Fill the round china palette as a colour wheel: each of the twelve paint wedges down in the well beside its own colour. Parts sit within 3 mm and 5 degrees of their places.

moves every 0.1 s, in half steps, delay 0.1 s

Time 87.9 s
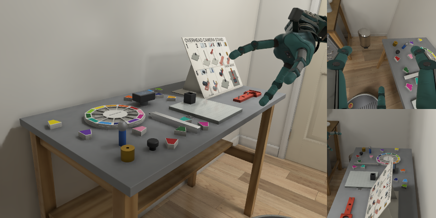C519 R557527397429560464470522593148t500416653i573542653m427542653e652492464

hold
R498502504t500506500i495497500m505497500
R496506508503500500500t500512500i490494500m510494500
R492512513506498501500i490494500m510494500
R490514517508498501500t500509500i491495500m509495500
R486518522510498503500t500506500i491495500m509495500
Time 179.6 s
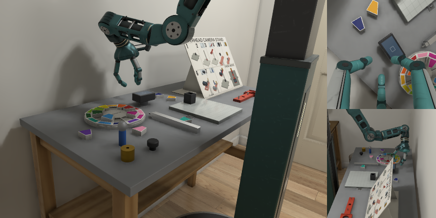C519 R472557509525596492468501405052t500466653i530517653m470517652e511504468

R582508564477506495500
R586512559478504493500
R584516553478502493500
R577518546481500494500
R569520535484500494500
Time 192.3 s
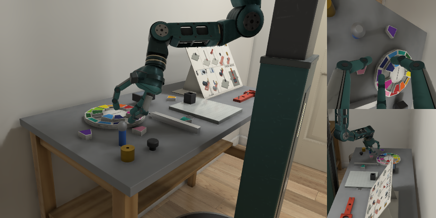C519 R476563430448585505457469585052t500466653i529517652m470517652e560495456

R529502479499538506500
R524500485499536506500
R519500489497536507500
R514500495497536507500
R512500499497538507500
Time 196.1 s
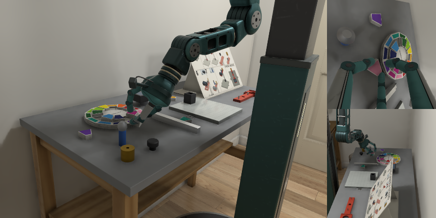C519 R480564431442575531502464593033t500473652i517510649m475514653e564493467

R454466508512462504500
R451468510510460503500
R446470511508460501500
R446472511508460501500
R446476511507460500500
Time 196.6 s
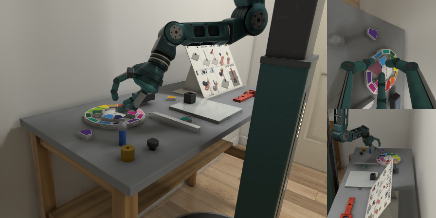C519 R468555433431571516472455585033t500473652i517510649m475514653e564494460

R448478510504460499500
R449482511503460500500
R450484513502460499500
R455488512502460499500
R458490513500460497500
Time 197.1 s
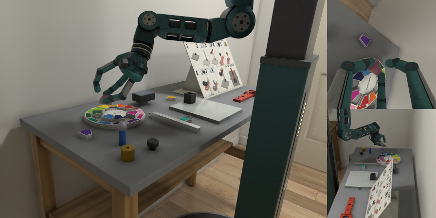C519 R455550435430571493445452568033t500473652i517510649m475514653e552496454

R462494512500460497500
R463494514498460497500
R468498513498460497500
R472498512496460498500
R478502513496460498500
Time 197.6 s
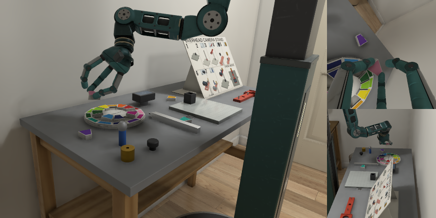C519 R446548437439572468423454545033t500473652i517510649m475514653e533495455

R480504514497462500500
R484506516497462500500
R490506517496460498500
R495508518496460498500
R501510519497460500500
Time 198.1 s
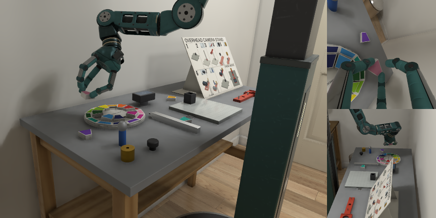C519 R442550440455571446412456516033t500473652i517510649m475514653e516490460

R507514520497460500500
R513514522497460500500
R522516524497460500500
R532518524499460498500
R541520527500460497500
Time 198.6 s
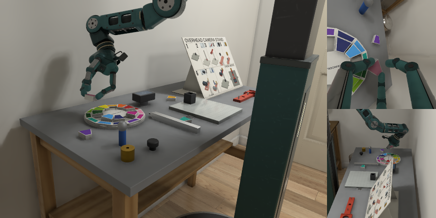C519 R445553445478569431411457486033t500473652i517510649m475514653e502483466

R553522533505460497500m509495496
R565524537507462495500
R577524539510464493500
R587524539514464488500
R581522535518468485500
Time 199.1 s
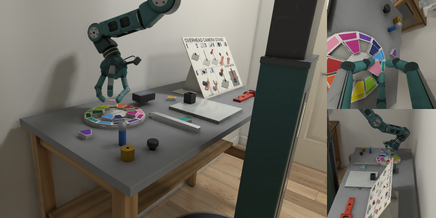C519 R460559454505571430420461455033t500473652i517510649m476514652e500481468

R564516528520476486500
R540512518518482487500
R523508508515486490500
R507504503510492493500
R501502502505496497500
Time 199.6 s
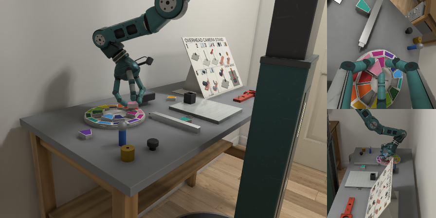C519 R475563461527579444428478434033t500473652i517510649m476514652e504485465

hold
hold
hold
R502512499
R502524499498498501500
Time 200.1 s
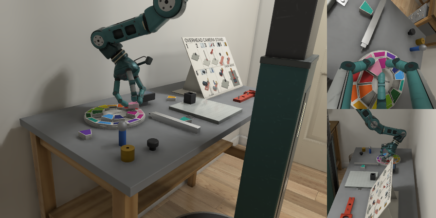C519 R476563461529580447429480432033t500473652i517510649m476514652e503484465

R502524499
R497518500
R494510499
R494506499500500503500
R500506500495500513500
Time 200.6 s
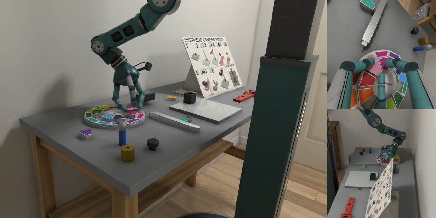C519 R475568461529579446430479432033t500473652i517510649m476514652e499481466

R506510501493500522500
R506506501494500519500
hold
R500502500
hold
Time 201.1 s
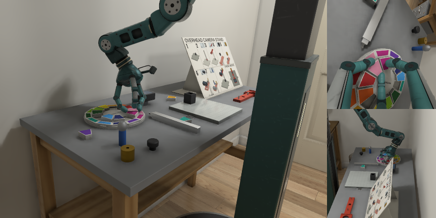C519 R476569461520580443433469433033t500473652i517510649m476514652e508486465

hold
hold
hold
hold
hold
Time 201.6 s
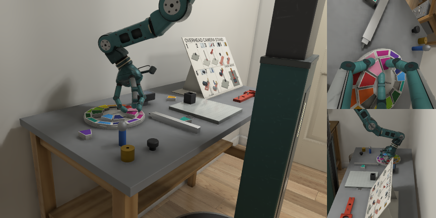C519 R475569461520580443433469433033t500474652i517510649m475514652e508486465

Rt500503499m505498498
R500500500t500499500m501500500
R502498499i501501500m499500500
R502494499t500498500i502501500m499501500
R500486500t500498500i503502500m498501500
R500478503t500497500i503502500m498501500
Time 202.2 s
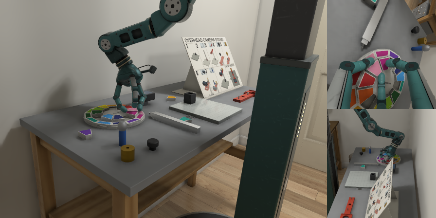C519 R476569461520580443433469433037t500471652i518510649m473515653e508487465

R497476507502496506500t500495500i508505502m496502500
R493476517502492513500i509505502m497501500
R484466543502490520500i508505502
R476452571505490524500
R477448592506496523500i503502501
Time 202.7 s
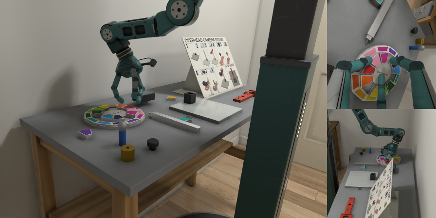C519 R473561467514583445440463429050t500466652i527516651m470517653e514489464

R483452600507502517500
R493460605506508513500
R506468606507514507500
R528482602508524501500
R545494595509530499500
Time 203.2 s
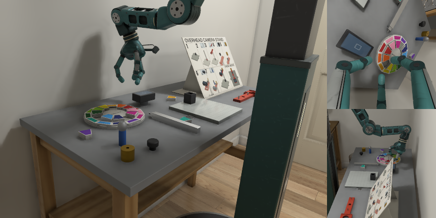C519 R471550494500587450440460430052t500466652i529517652m470517653e515488473

R564508580508532494500
R575516567507532493500
R587524554507532490500
R594530543506532488500
R599536533505530487500
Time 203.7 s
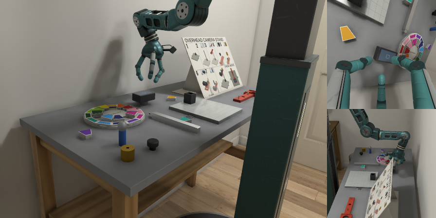C519 R489554513492590457421468448052t500466652i529517652m470517653e522489479

R601538524504526488500
R592536516501522487500
R577534509499518488500
R551526506500512490500
R526520502500508493500
